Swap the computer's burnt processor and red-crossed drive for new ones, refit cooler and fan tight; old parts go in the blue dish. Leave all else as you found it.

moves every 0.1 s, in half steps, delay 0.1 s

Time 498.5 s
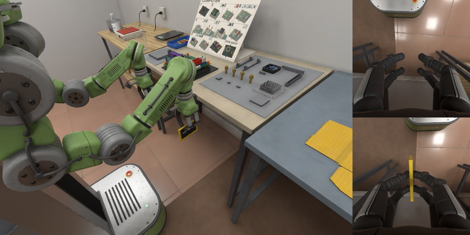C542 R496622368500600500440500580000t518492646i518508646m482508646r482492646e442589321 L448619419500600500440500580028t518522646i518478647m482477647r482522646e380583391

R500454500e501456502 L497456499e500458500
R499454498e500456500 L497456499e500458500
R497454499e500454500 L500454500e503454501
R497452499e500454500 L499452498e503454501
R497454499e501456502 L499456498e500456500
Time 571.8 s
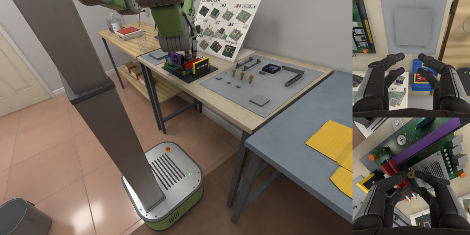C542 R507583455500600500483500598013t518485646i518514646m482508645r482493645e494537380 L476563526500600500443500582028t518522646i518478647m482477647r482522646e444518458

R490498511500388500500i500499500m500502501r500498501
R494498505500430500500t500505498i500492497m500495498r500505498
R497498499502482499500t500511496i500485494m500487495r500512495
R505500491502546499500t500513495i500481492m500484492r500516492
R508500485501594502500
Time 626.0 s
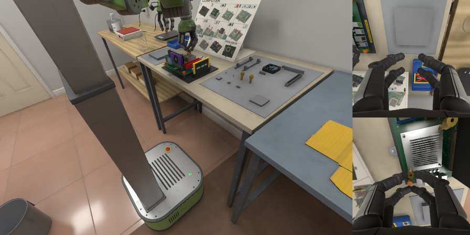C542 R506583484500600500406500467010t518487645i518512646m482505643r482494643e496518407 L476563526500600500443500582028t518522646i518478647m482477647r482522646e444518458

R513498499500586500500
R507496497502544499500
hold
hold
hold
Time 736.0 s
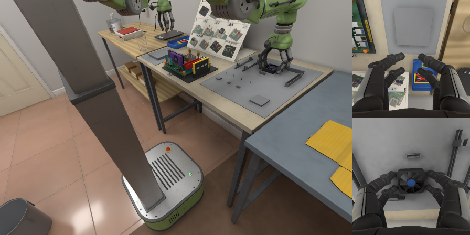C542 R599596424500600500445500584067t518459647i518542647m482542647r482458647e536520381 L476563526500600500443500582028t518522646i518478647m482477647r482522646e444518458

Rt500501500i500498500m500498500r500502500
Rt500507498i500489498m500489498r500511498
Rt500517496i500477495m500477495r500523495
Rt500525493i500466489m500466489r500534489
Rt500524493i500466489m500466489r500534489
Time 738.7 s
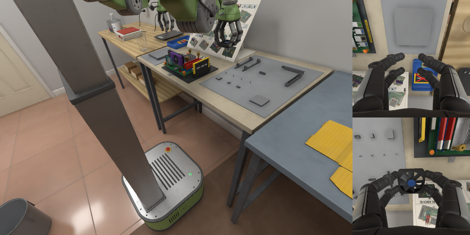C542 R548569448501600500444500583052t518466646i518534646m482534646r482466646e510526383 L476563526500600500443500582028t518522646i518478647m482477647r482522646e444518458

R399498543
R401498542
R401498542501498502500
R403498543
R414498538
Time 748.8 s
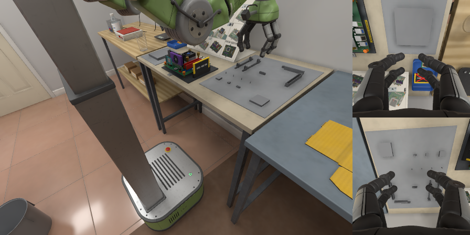C542 R564562398500600499444501583068t518458647i518542647m482542646r482458646e503525359 L476563526500600500443500582028t518522646i518478647m482477647r482522646e444518458

hold
hold
hold
hold
R499498498
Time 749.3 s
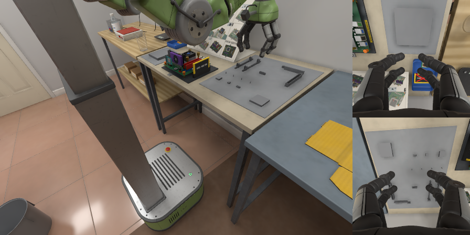C542 R564563398500600499444501583068t518458647i518542647m482542646r482458646e503525359 L476563526500600500443500582028t518522646i518478647m482477647r482522646e444518458

hold
hold
hold
hold
hold
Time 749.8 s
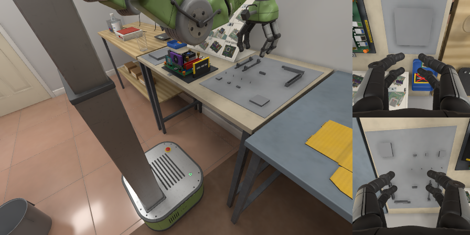C542 R564562398500600499444501583068t518458647i518542647m482542646r482458646e503525359 L476563526500600500443500582028t518522646i518478647m482477647r482522646e444518458

done
